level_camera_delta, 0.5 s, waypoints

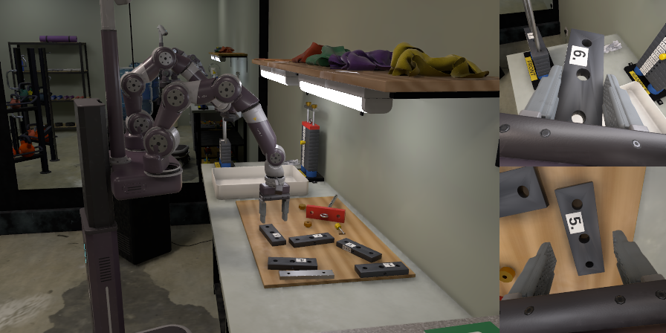R 85 571 1428, -1 100 0, -96 -1 -28, 70. L -78 303 2082, 29 44 85, 94 4 -34, 50. Base. Camera 662, 0 26 97, 100 0 0

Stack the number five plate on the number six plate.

R500536498499501499500 L468428637496460499490 B500500500
